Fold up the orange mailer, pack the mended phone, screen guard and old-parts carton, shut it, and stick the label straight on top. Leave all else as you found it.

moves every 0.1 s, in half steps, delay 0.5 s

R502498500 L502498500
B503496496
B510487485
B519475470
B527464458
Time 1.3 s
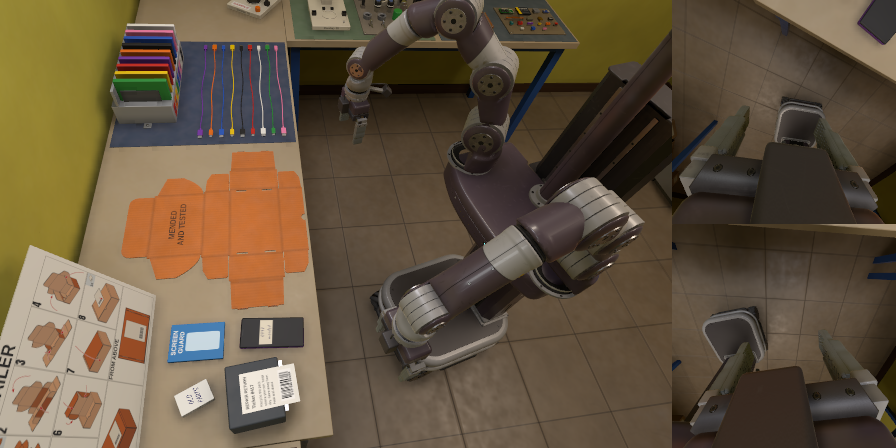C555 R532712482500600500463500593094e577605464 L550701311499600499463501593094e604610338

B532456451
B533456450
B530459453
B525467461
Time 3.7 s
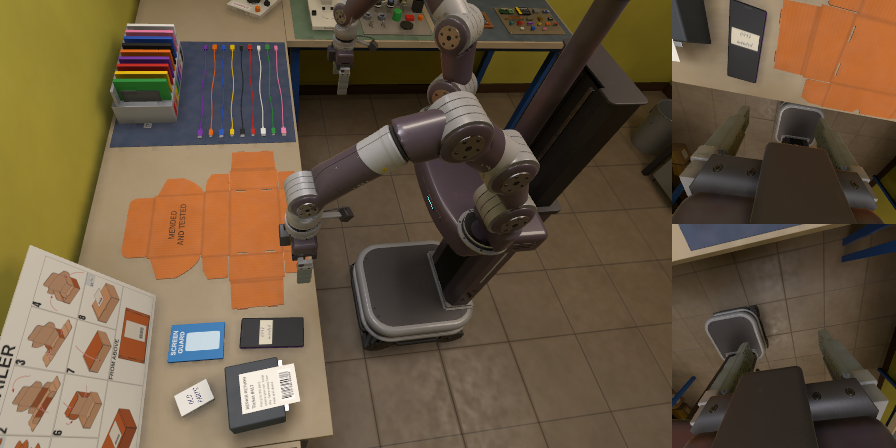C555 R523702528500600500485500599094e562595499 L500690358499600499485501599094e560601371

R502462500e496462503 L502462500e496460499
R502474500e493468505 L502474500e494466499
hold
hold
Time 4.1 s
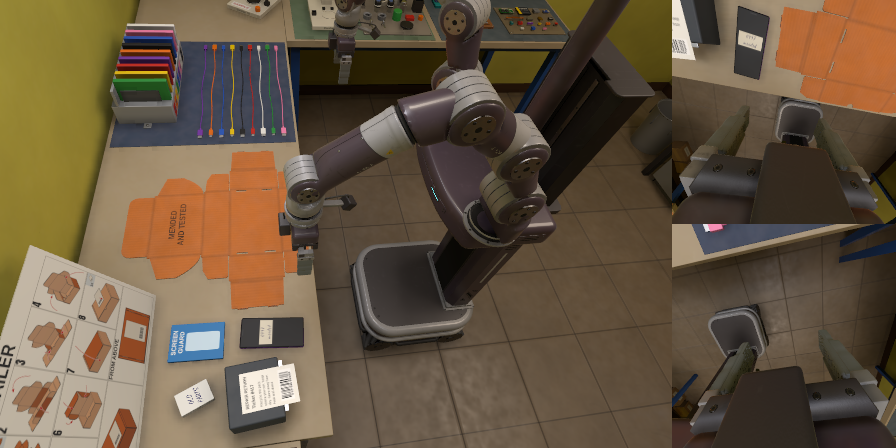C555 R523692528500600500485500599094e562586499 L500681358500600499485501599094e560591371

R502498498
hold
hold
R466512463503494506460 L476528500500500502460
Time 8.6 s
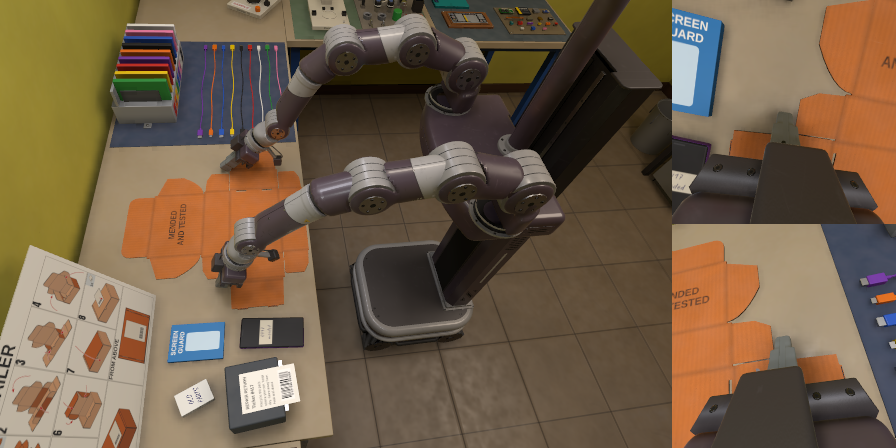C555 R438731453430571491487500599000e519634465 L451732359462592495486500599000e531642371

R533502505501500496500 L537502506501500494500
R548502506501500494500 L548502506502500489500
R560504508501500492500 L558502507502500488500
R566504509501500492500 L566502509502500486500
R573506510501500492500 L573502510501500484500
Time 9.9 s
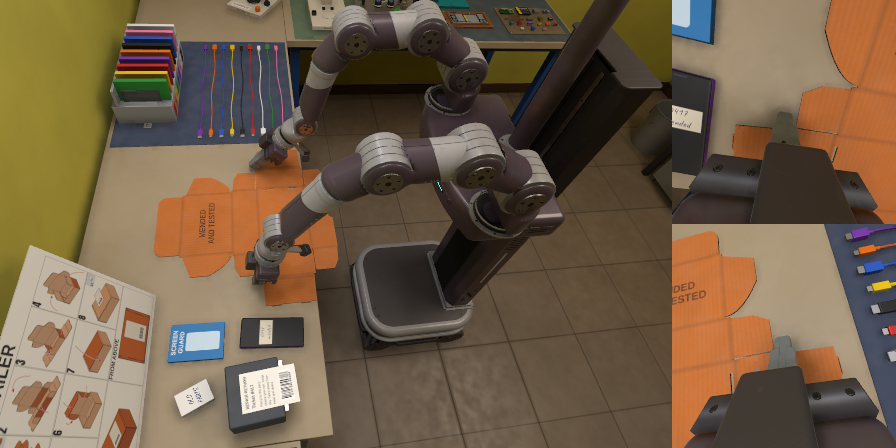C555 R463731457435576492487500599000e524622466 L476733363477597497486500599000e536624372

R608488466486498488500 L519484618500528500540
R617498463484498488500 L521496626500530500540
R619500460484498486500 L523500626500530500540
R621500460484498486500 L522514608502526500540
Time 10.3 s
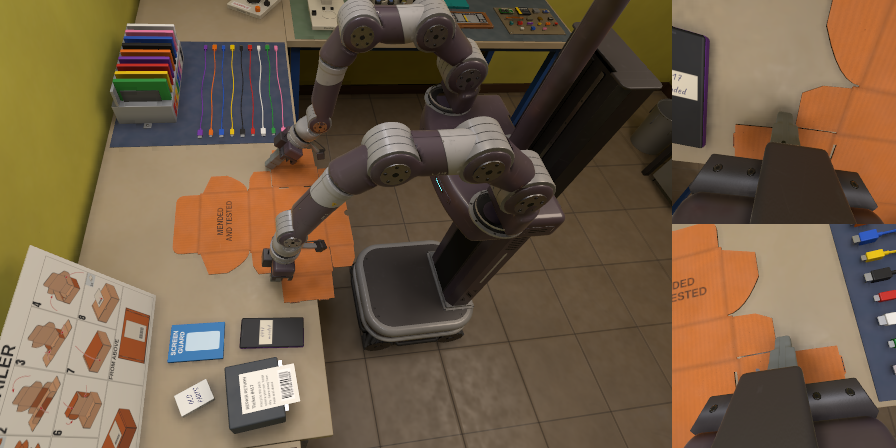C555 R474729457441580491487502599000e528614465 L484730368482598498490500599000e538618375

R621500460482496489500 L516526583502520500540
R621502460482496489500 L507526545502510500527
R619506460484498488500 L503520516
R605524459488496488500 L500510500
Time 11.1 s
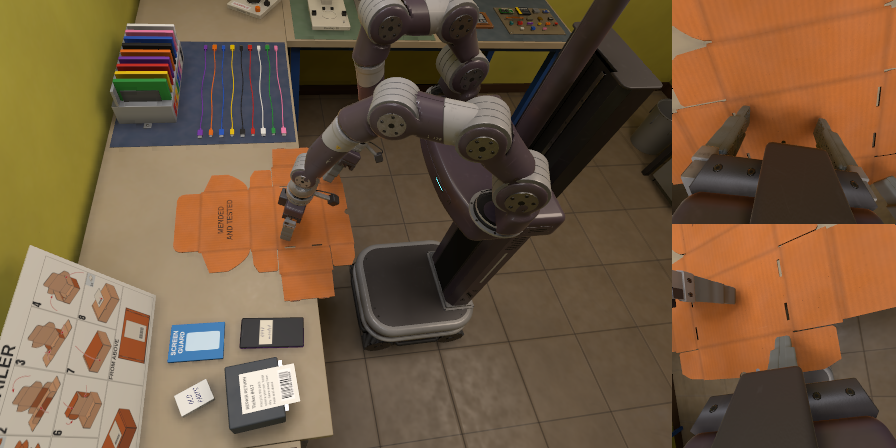C555 R522727442456585471486526596000e538610454 L491732408483599503521500598094e539619397

hold
R502502500
R497518509500500502500 L500510500
R492534515499500504500 L502516500
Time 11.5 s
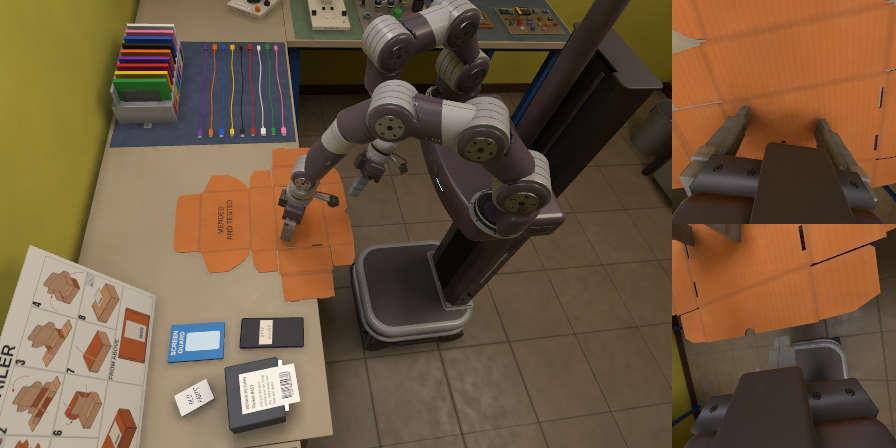C555 R536733436462586467487531594000e540618446 L491732408483598504521500598094e539619397

R484534511499500506500 L502518500
R476520500499502508500
R477488496
R481460497
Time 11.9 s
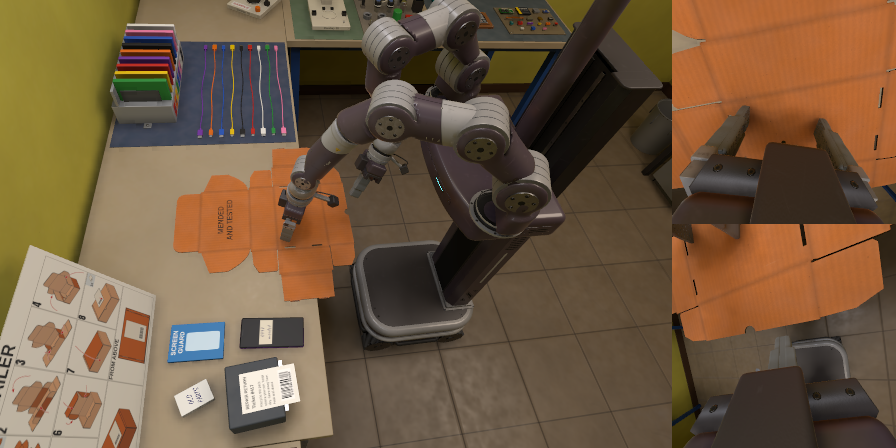C555 R536734436462586466486531594000e539620447 L491732408483598504521500598094e539619397

R482450499
R477454496
R470458493 L502518500500502500500
R464460492
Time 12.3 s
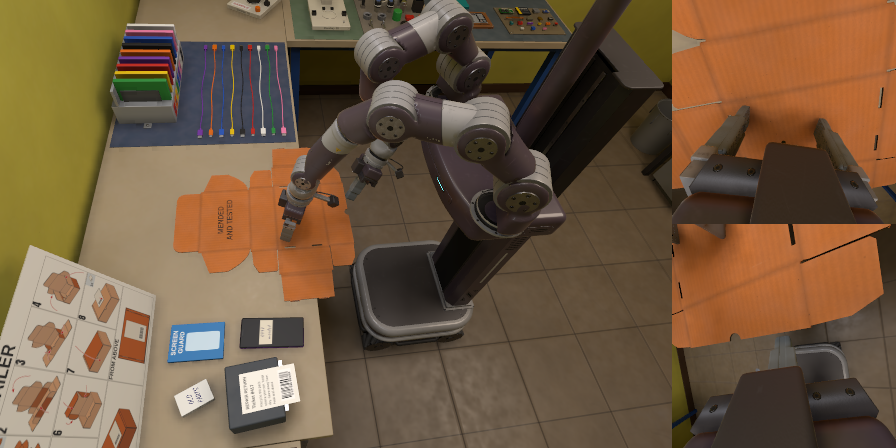C555 R533739438458584466486531594000e537625448 L491732408483599504521500598094e539620397

R460466492
R458472493
R458480493
R460486492
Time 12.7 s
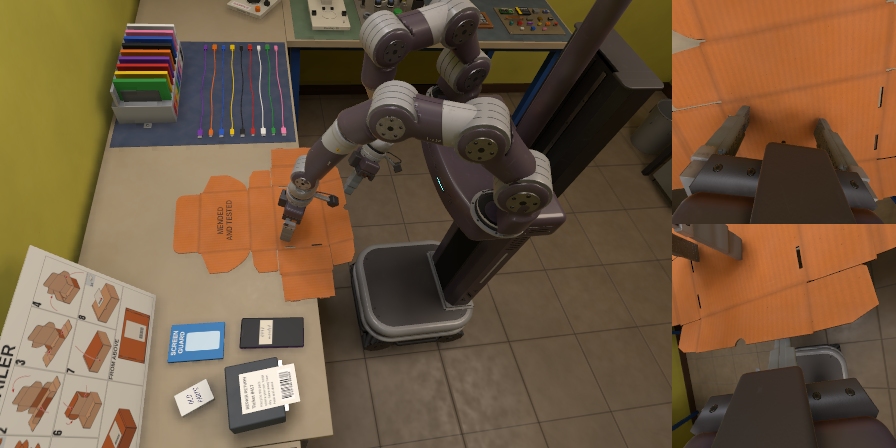C555 R530730438459585466486531594000e539613451 L490732408483598504521500598094e539620397

R463492494
R463496494
R463500494
R462504492
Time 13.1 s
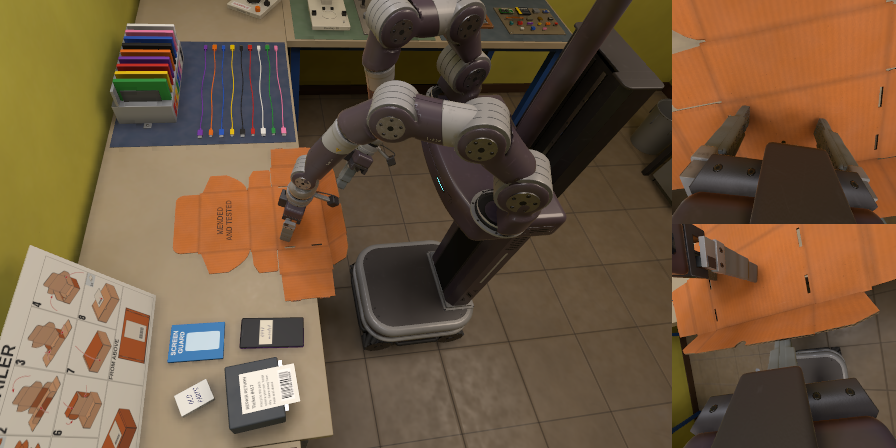C555 R523723436458584466486531594000e540606454 L490732408483598504521500598094e539620397

R465510494
R469508495
R480478501497502505500
R491448510493504507500
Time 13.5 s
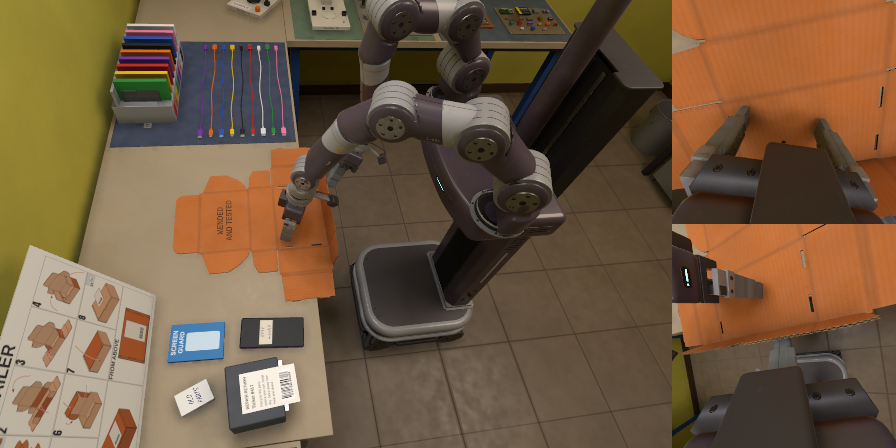C555 R516722435458584466486531594000e539605455 L490732408483598503521500598094e539620397

R493434517481508507500
R486438525470512503500
R470454537464518502500
R457472546460520501500 L504514499
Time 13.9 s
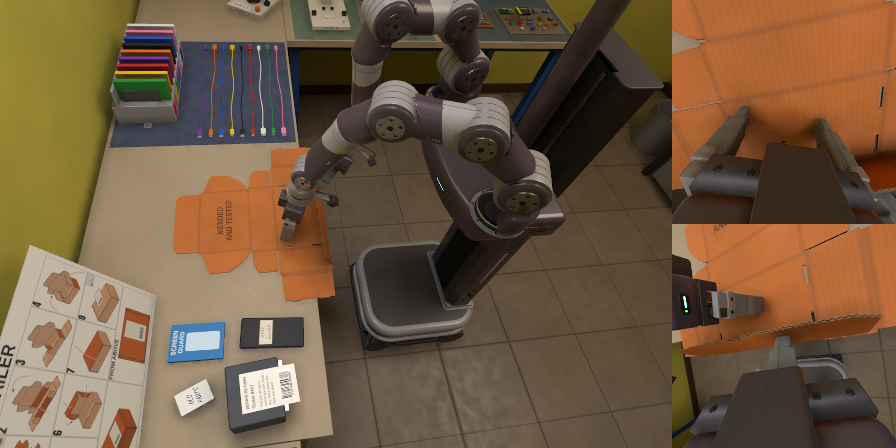C555 R510723434458584466486531594000e538605456 L490732408483598503521500598094e539620397

R454482550460518501500 L504500499
R452484552460516501540 L506486501500504500460
R454488552460512501540 L518472513503506508460
R454490552460508503540 L534468525504508513460
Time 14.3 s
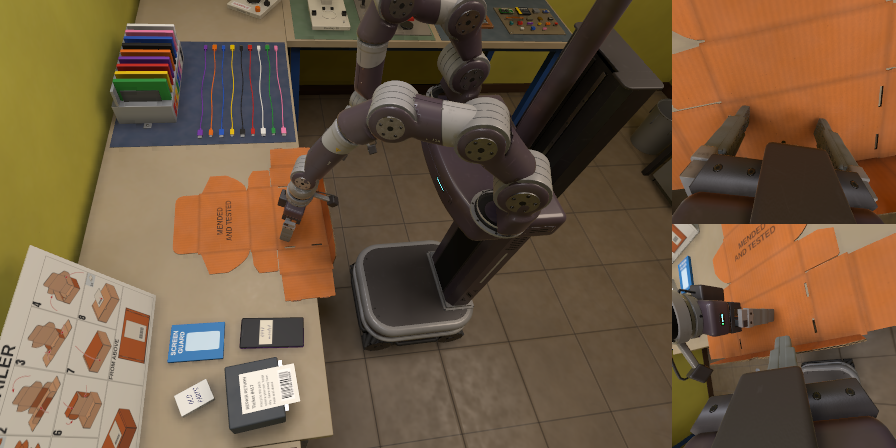C555 R507710439452576456491545589000e540598468 L490732408483598504521500598094e539620397

R451498549464500506540 L551480524505508519460
R446506539467490507540 L561496516506508521460
R442518520471480507516 L567504511506508523479
R441528501477470510500 L563504512508508521500
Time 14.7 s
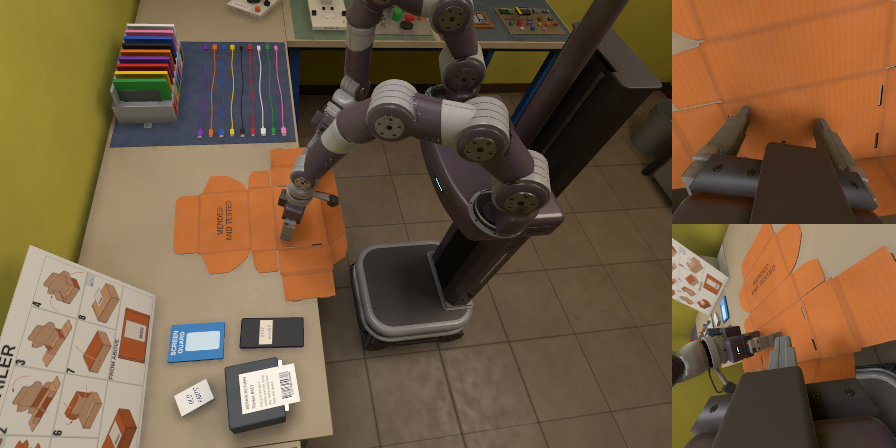C555 R496707450446561442502570572024e534604486 L491731408483598504522500597061e541616398

R443534485486458512500 L542508509507506515500
R445536477492452513500e476558500 L521514505503504508500e511516502
R446538470502448514500 L508518501
R452538467509448517500 L504518499
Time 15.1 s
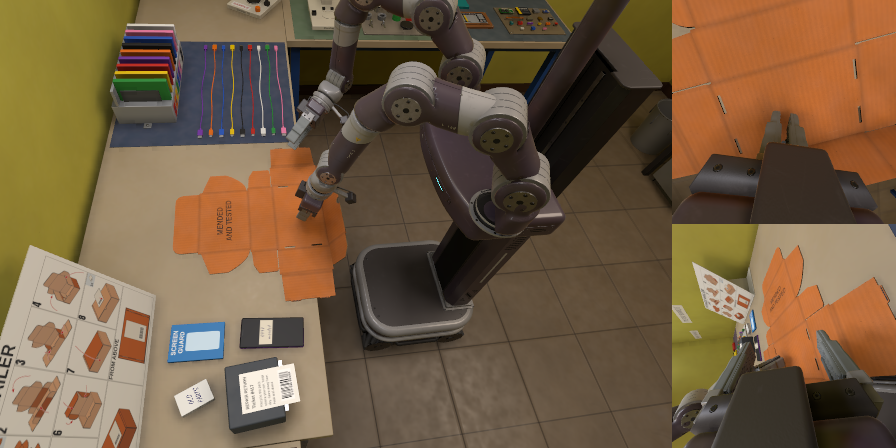C555 R485707459447542426497586551094e528618499 L502728413468594509528500596000e548610400

R472522478508466513500 L502518498
R490506489 L502516498
L504510497
R501496496
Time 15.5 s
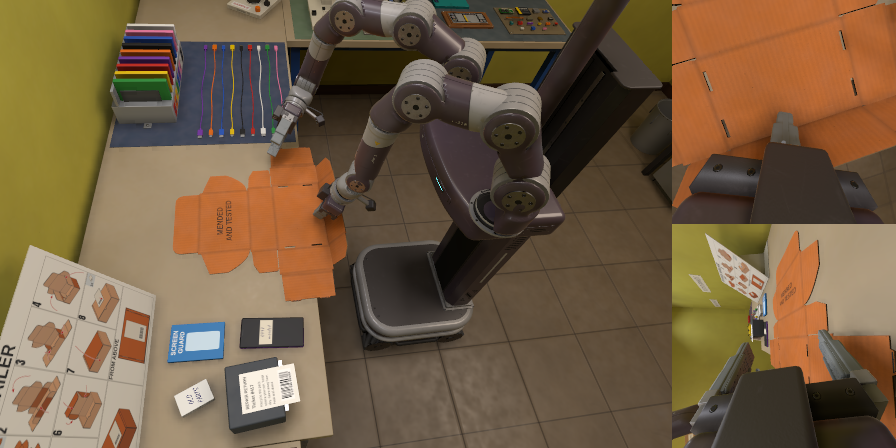C555 R473714456471531409477589538094e520639499 L510730415460591513532500595000e551612401

hold
hold
hold
hold
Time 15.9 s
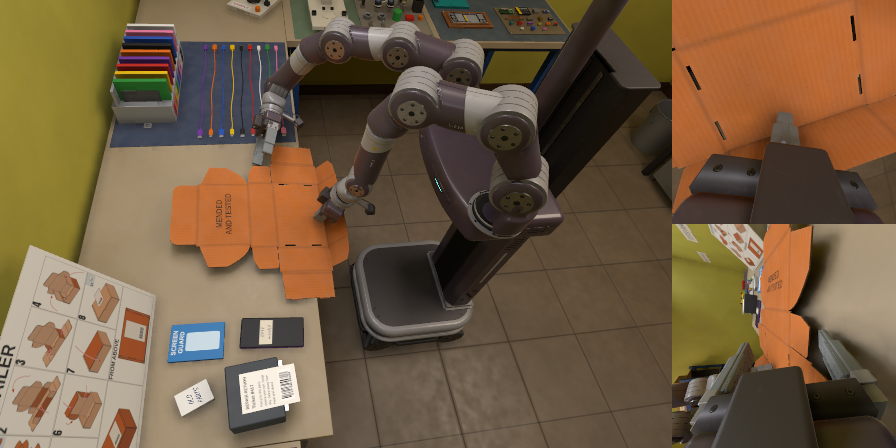C555 R467719453489534406463586535094e518648497 L509734415460591514532500595000e550615401

R502496498
R503496495
hold
hold
hold
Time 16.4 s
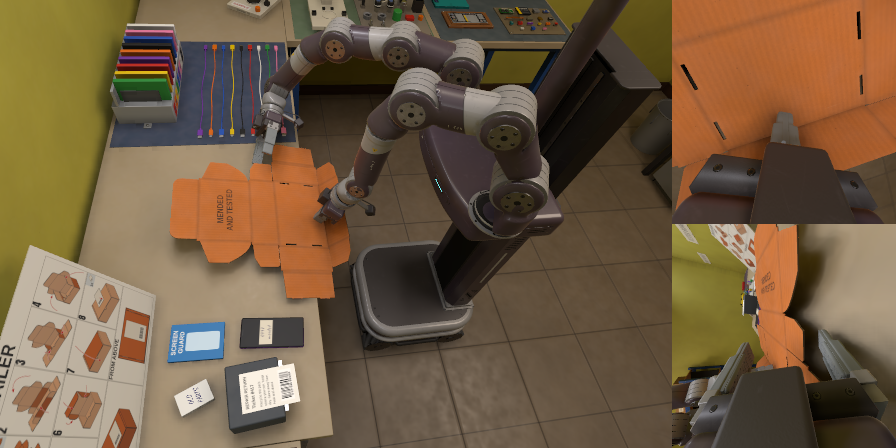C555 R467719453488533407463586535094e518648496 L510734415460591514532500595000e550615401

R496500501502498500500 L502504500
R491500497502496500500 L502508500
R497498480496496501500
R506498461490496500500
R513496443484496499500 L502500498
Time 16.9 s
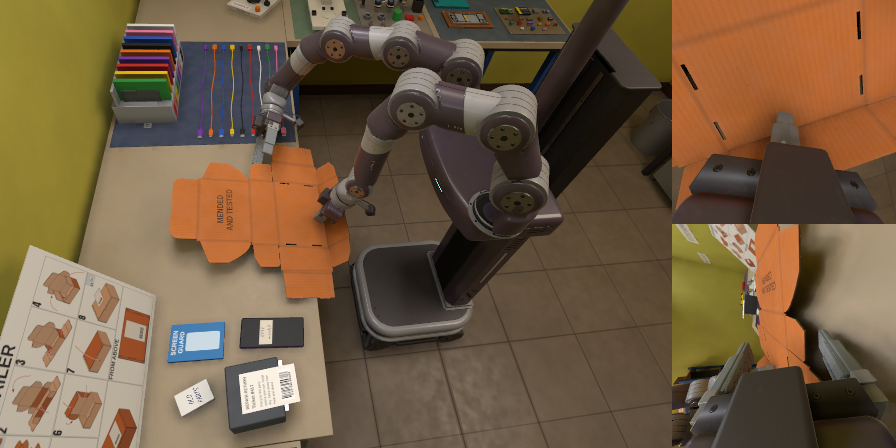C555 R467718453488533407463586535094e518647496 L510734415460591514532500595000e550615401

R515496431481494497500
R515496431481494497500
R512496439484496499500 L500496500
R508496464490498500500 L496478501
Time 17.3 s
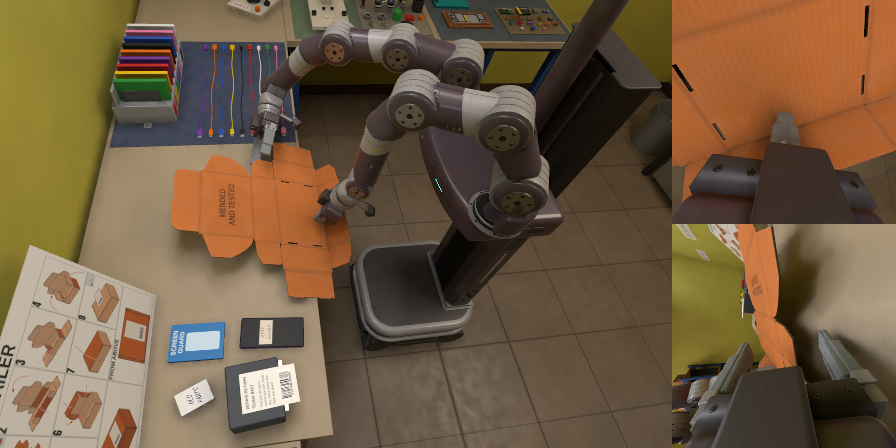C555 R466719450491532406462586533094e518651494 L510735415460591513532500595000e549616402

L486458502
L464452502500496502500
R502498500 L443460501500494502540
L429478501500494500540
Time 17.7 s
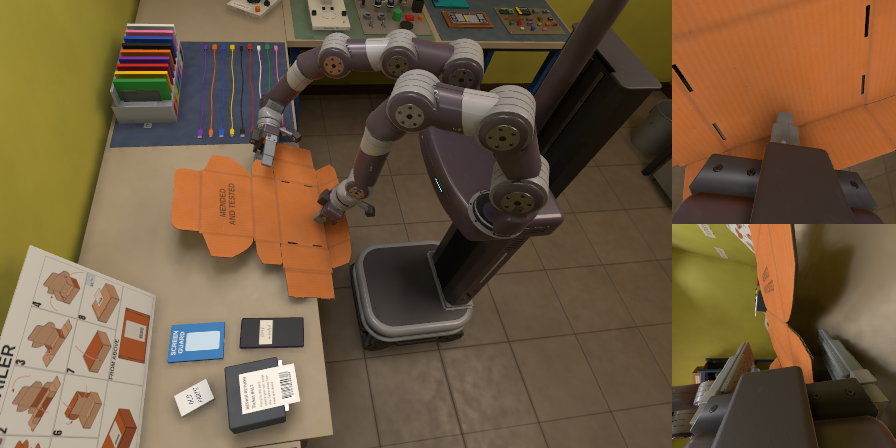C555 R469718436495520402463591520094e517656487 L510735415460591514532500595000e549616402

L425496502500496500540
L446514503500498500540
L472524503500498500540
L490524502500500502525
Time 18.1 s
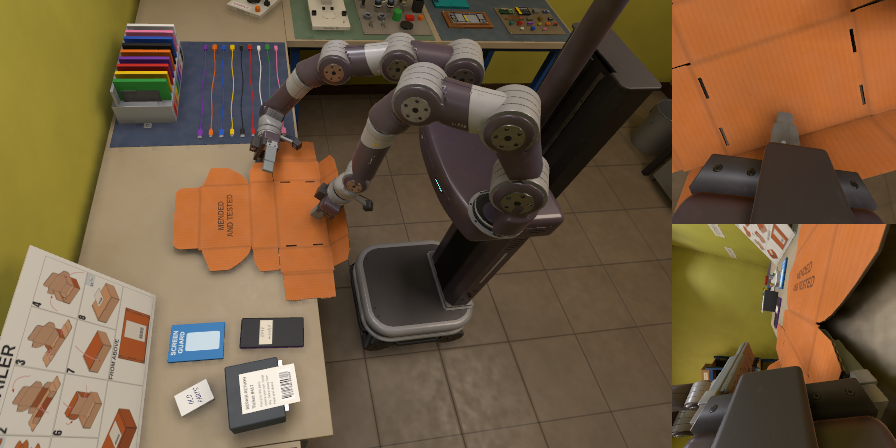C555 R470718433496517401463591517094e517657486 L504727415460591513530500595000e550610400

L500520500500500502500
L506520499
L506524499
L506522499
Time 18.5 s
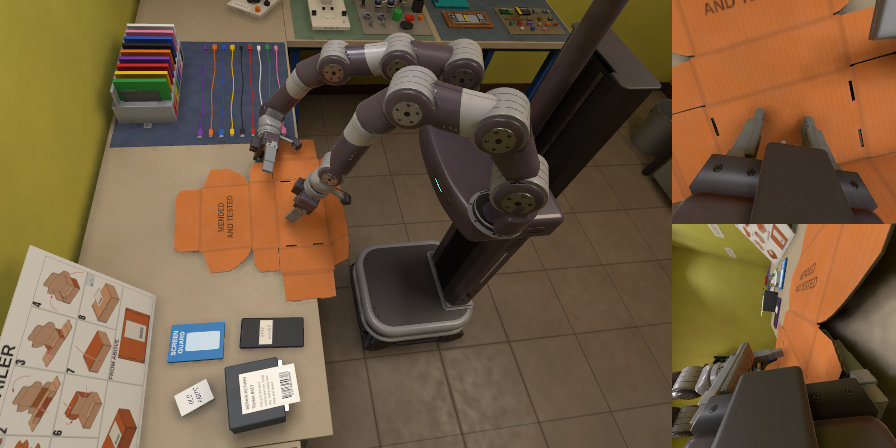C555 R469718433496517401463591517094e517657486 L491728416460591512528500596080e546616400

hold
hold
R510490496503498518500 L508520499
R517486493504496534500
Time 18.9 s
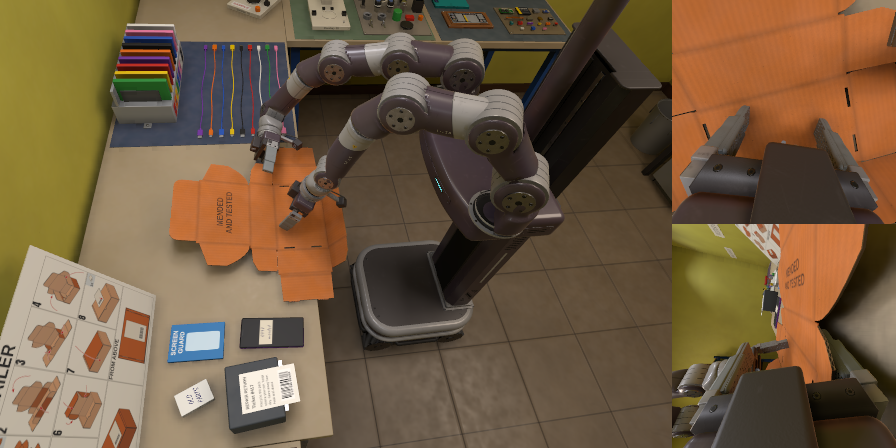C555 R470719433496517401464592517094e517657486 L490731416459590511528500596093e545618400

R523486494504492540500
R524488496506490539500 L508522501
R522492498508488535500
R520496501511486533493
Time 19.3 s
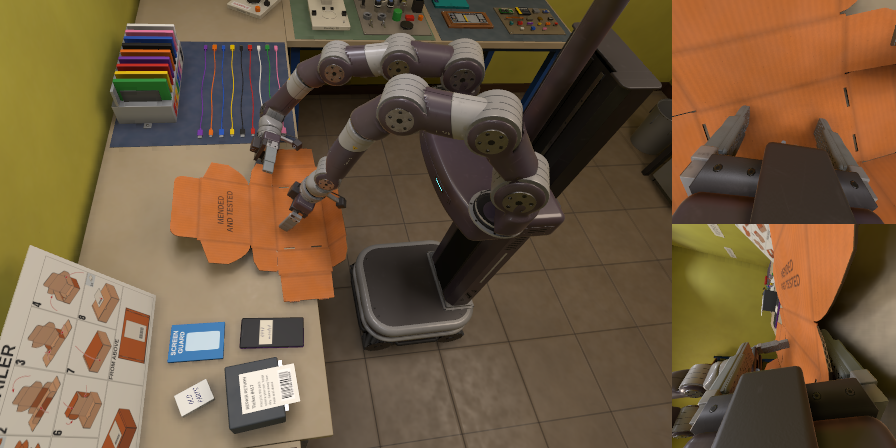C555 R470719433496517402462591517094e517656486 L489731416458590511527501596093e545618400

R516498501513486532500
R516498501514488534491
R514502502513486532500
R511504502511484533484
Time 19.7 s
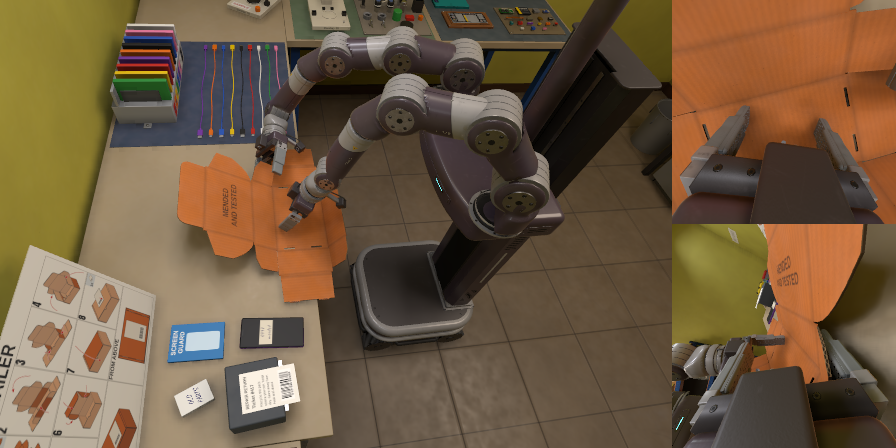C555 R474717433496520402437575518094e516650486 L489731416458590511527501596093e544618400

R509506505511484533500
R509506505511482533486
R507506507511476533500
R505506507509470533485
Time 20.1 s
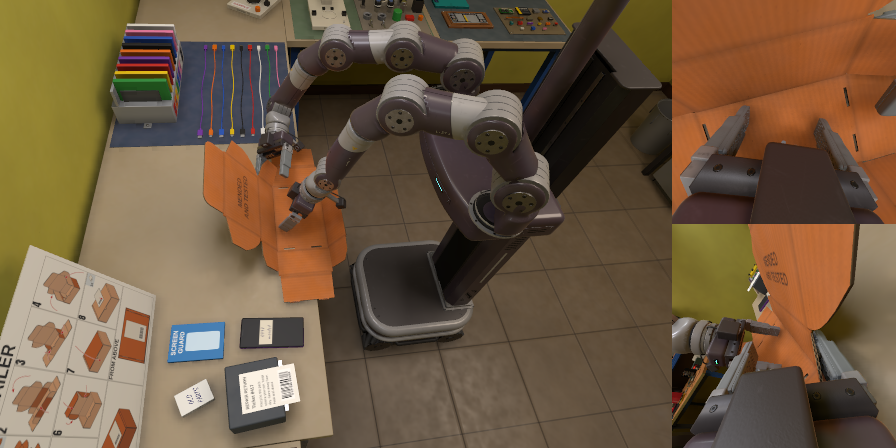C555 R477718434498528404419555518082e517644485 L489731416459590511527500596093e544618400

R503506508510466535500
R503504506511468533485
R503502504508480521500
R502502500504494510476
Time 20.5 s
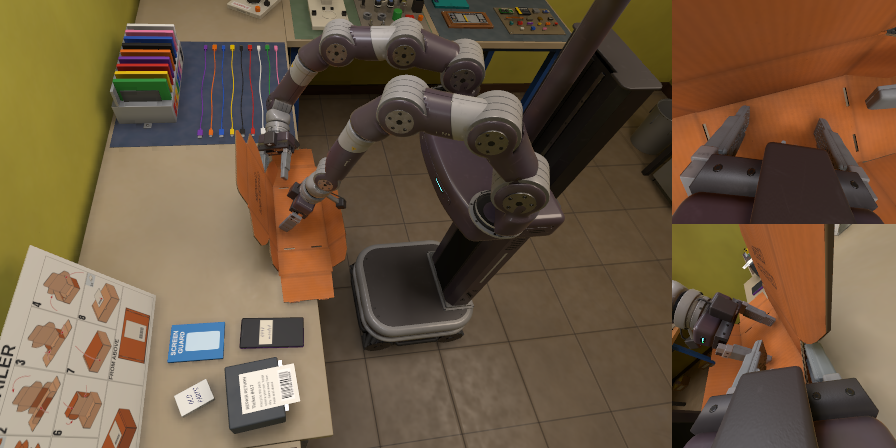C555 R478719435502536407406532510053e517643485 L489731416459590512527500596093e544618400

R495504497496510511500
R495506493491520518500
R497508492492524515500
R501510492493524509500e512492500 L504514499
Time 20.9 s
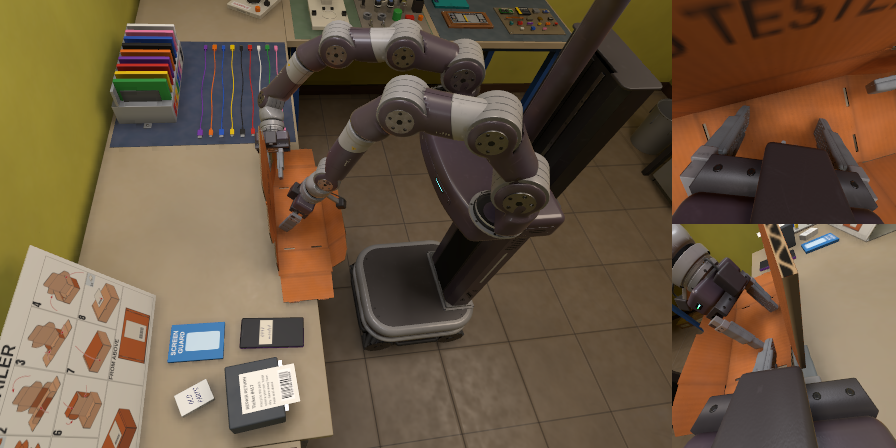C555 R478720436513545412401508489024e516643484 L490731416459590512528500596093e544618400

R503510491496516503500e512500498 L505490495500498502500
Re506508497 L510460488501498506460e506488499
L517436465502508514460
R505510493498502500500 L531432440501518516460
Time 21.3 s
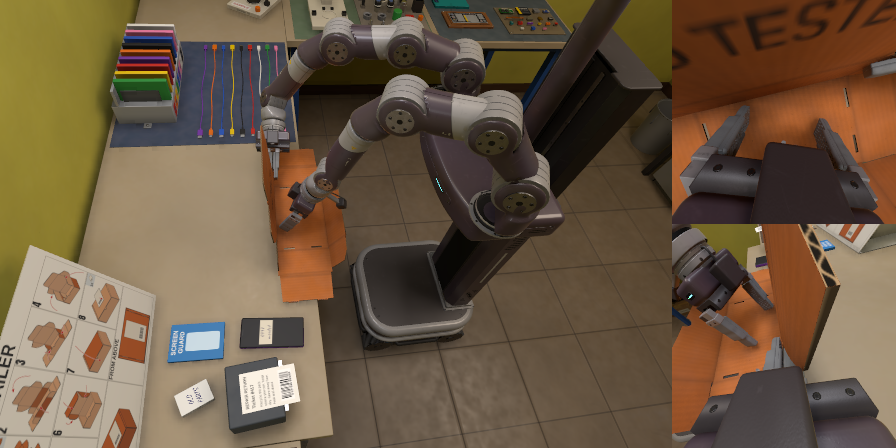C555 R477720436500543410400496498006e517640485 L490731416459590512528500596093e544619400

L536436433505522517460
L533440432509520517460
L530446426514514514479
L526454421520510513500
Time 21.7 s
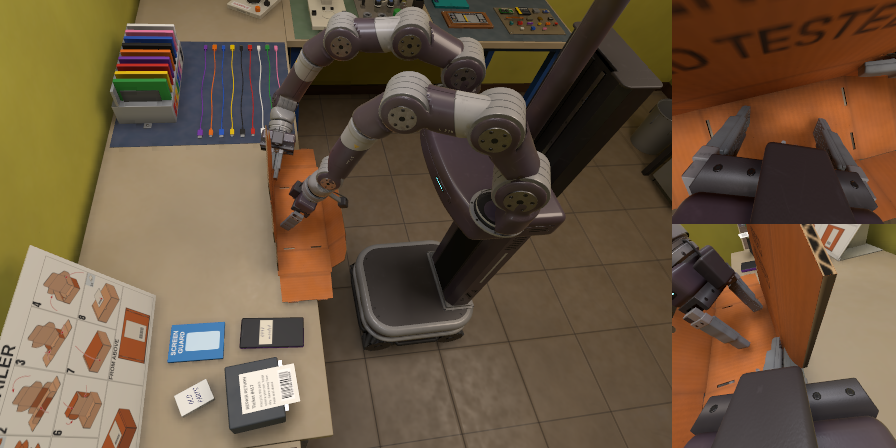C555 R477720436492542410400493506006e519638485 L491726414456589512528501596061e548612397

L514474413522508513500
L501492407524508512500
L492506404526510512500
L487514407524514512500
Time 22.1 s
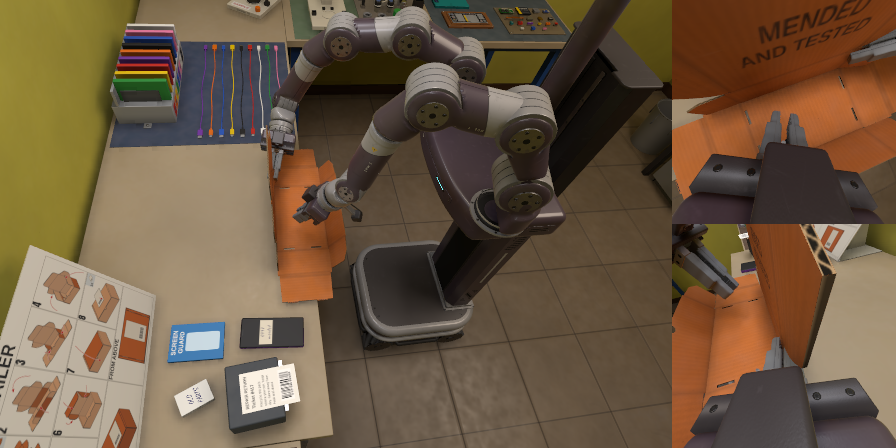C555 R477720436491542410400493507006e519639485 L498713400447582523541502591000e554600383

L476520413518524513500
L463526425513536516500
L443536449503552518500
L431544477491564518500
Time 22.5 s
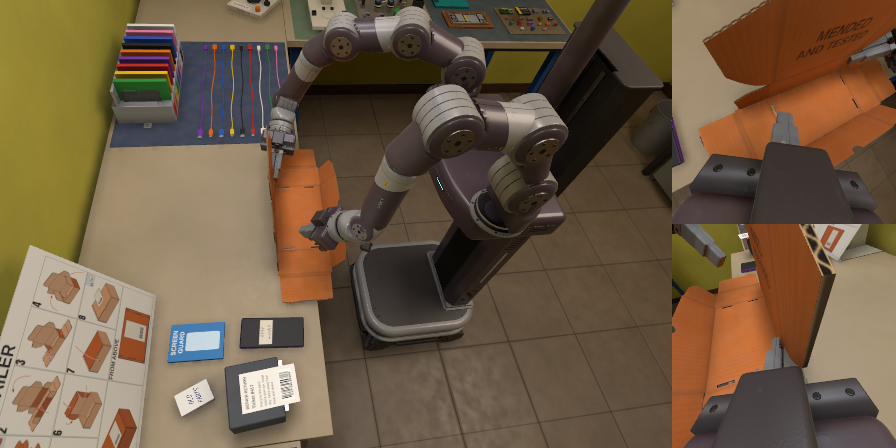C555 R477720436491542410400493507006e519638485 L500708381442571539548491587000e553603361

L438544518480578513500
L453538548475580508500
L474522541482550503500
L491506518492518501500
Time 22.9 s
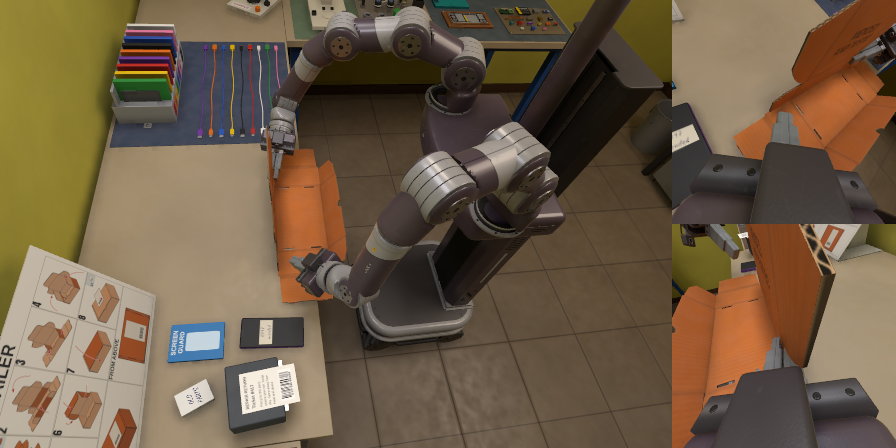C555 R477720436491542410400493507006e519638485 L493714363447560560567487573000e548620343

hold
hold
L495500521504502501500
L494500539509508503500
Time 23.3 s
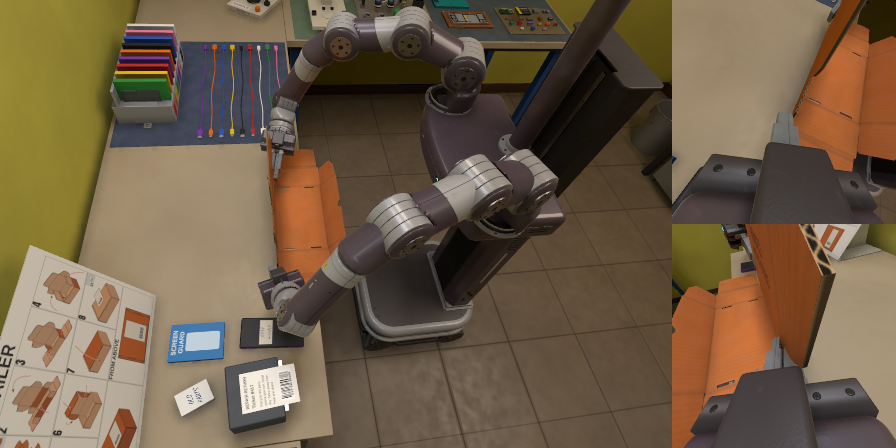C555 R477720436491542410400493507006e519638485 L481722367479566572596499528000e538638347

L510498537513516504500
L530496523517518503516
L538498524517512503500
L534500533516504501534
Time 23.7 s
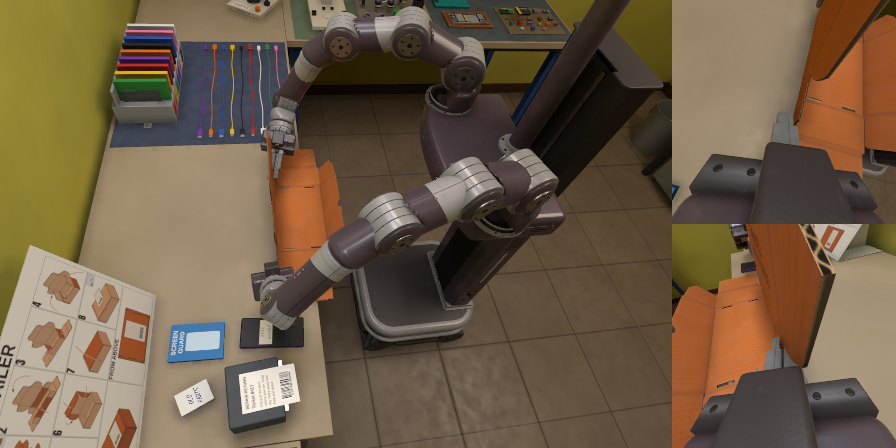C555 R477720436491542410400493507006e519638485 L481722368481567572597500525000e537639349

L519498540518502501500
L503496542521502503512
L496498549517500503500
L498502551512498502500
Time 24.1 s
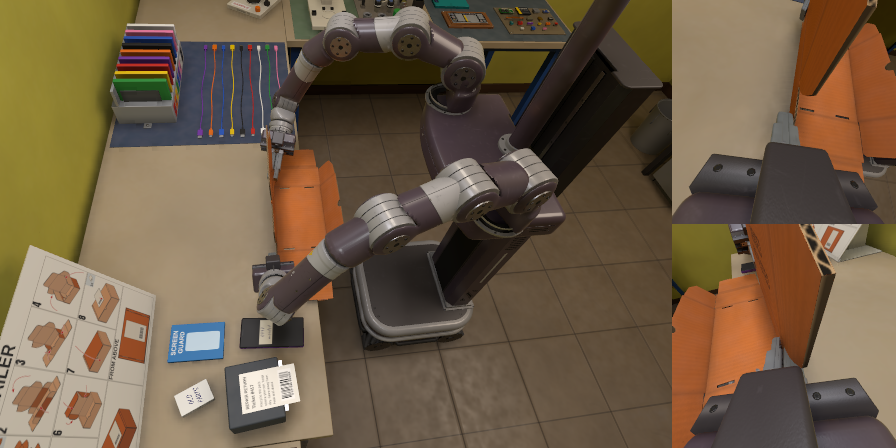C555 R477720436491541409400493506006e519638485 L484722375488559580599500514016e537642349

L498502537508500501500
L494500515504500501482
L490498504
L490498500
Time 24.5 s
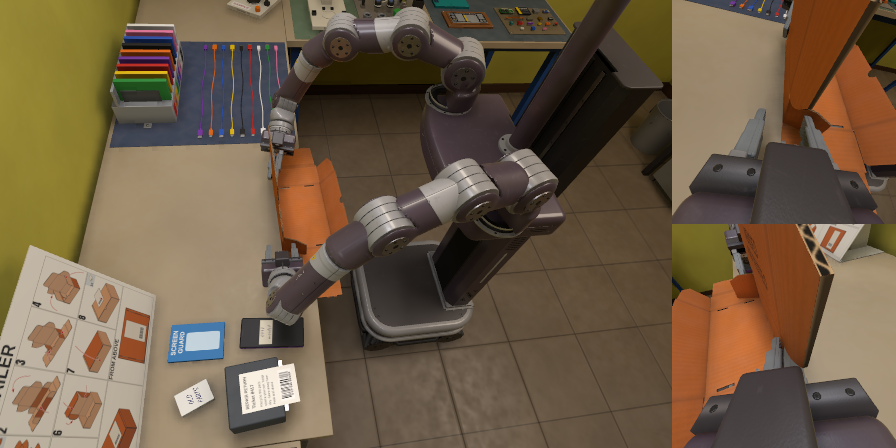C555 R477720436492541409400493506006e519639485 L486722384489547587599500513051e536645352

L494498501500500500500
hold
hold
L500500500500500500483
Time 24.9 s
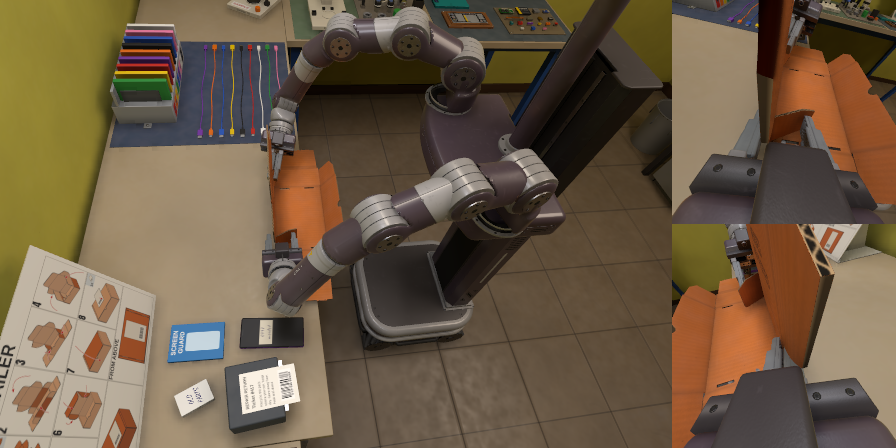C555 R477720436491541409400493507006e519639485 L485723390488542590599500513038e535648354

hold
L500500500
hold
hold
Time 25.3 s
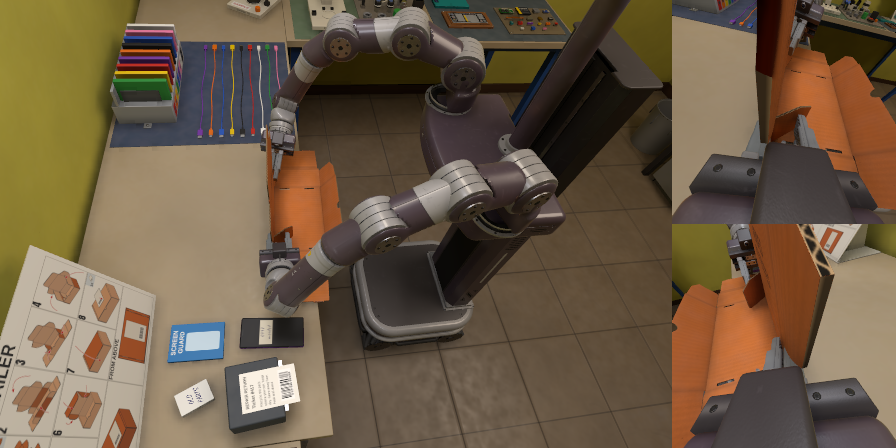C555 R477720436491541409401493507006e519639485 L484722390488542590599500513034e535648354

L500498502498498500491
L500498502498498500491
L501500504500500500495
hold
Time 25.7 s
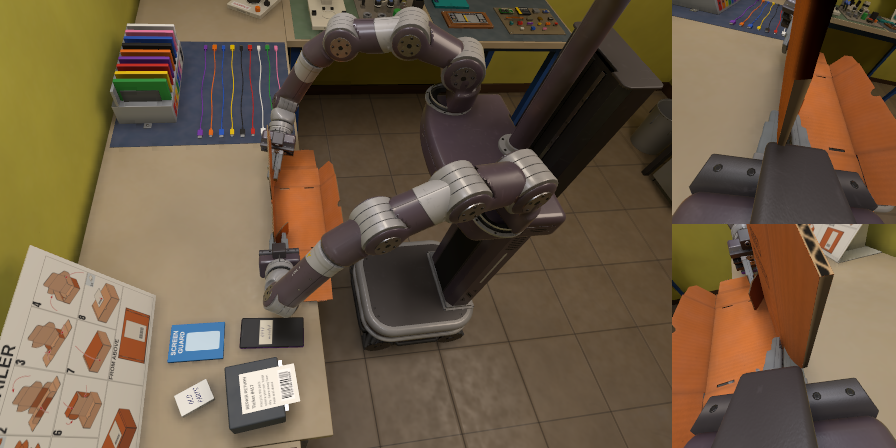C555 R477720436491541409400493507006e519639485 L484723390488542590599500513017e535649354

hold
L505502503497500507500
L507504503496500513500
L505504503498500511500
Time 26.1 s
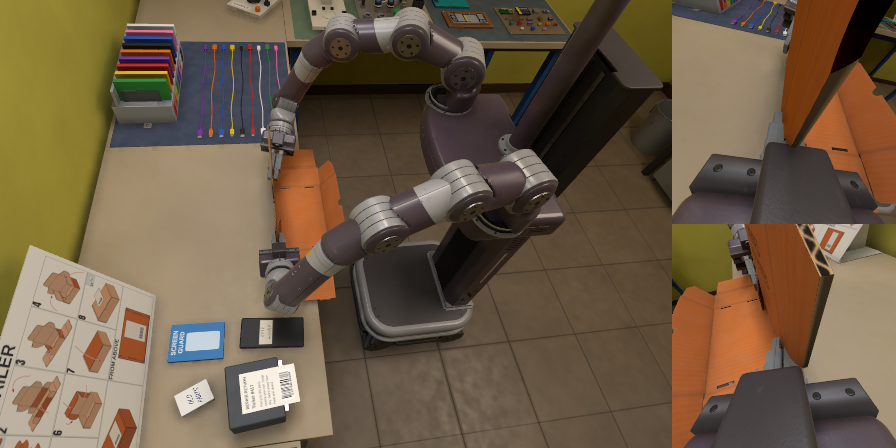C555 R477720436491541409400493507006e519639485 L484722390488542590599500513005e535649354

hold
hold
R501514496504494489514
R504518501508486485500
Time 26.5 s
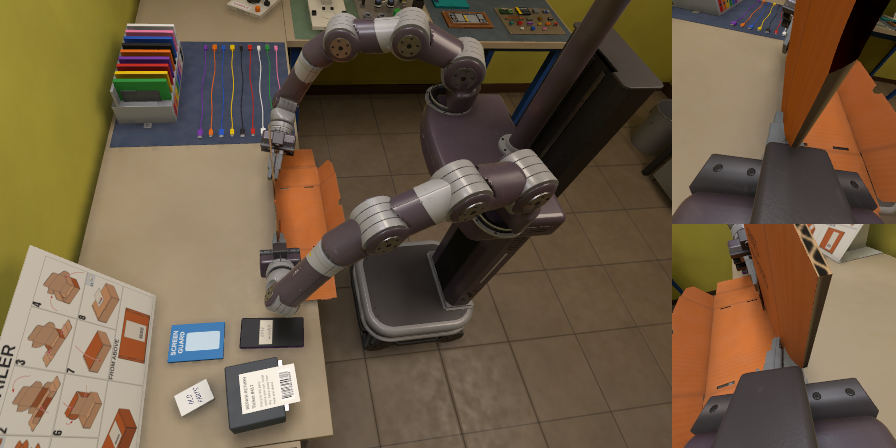C555 R477720436491541409400492506006e519639485 L485723390486542590599504513004e536648354

R502514534516482487500
R496502576526480496500 L502500502496500503500
R490498597529484501500 L504498501
R486498598529494501500
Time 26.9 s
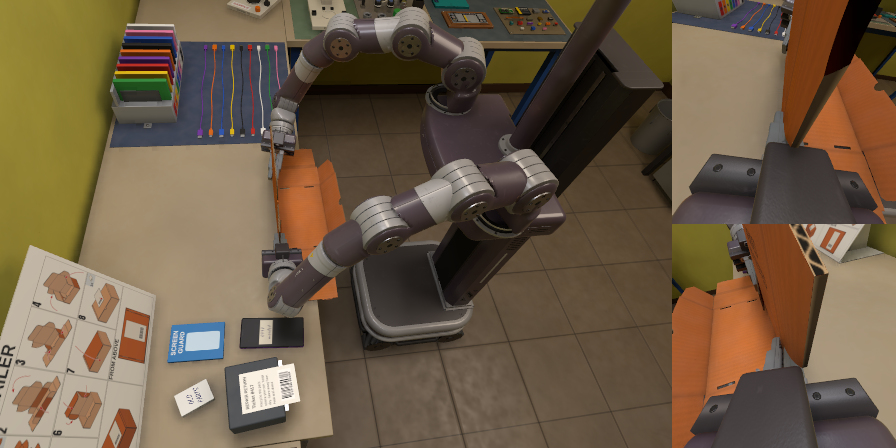C555 R477720436494542409400494504014e519640485 L485723390486541590599505513004e536648354

R490500587524504500500
R491500570520510501480
R473500535512508502500
R458500501
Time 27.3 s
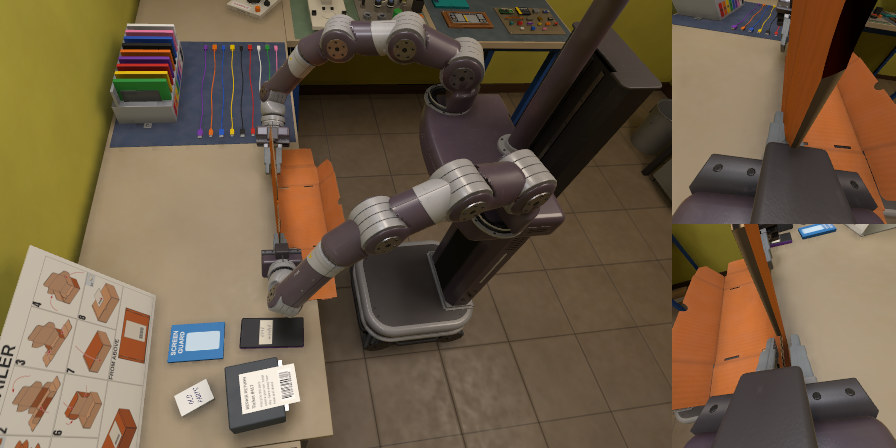C555 R476722448508556417401499490020e518640489 L485723390485541590599507513004e536648354

R467500471502500500500
R492500451
R509498444496500501500
R520496448492496499500
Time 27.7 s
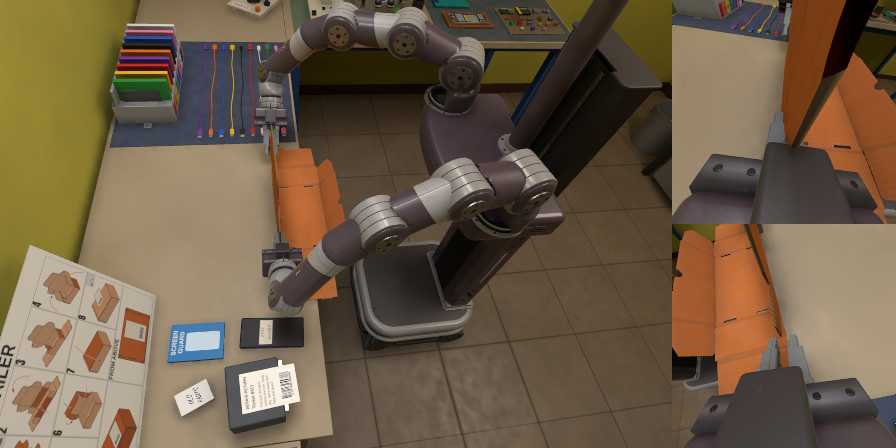C555 R472722462504567426400500494000e519638494 L485723390485541590599507513004e536647354

R531498467488488498500
R540498483484482499516
R544498487482488499500
R543498477483494497534
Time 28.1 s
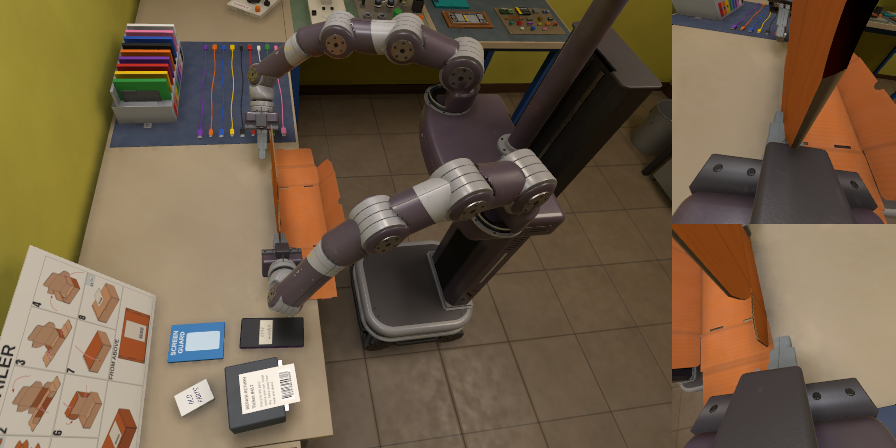C555 R468723454505566425400500493000e517640489 L485723390485541590599506513004e536648354

R529498467481498497500
R516496459479500497512 L500500498
R512498451483500497500
R514502451488500498500
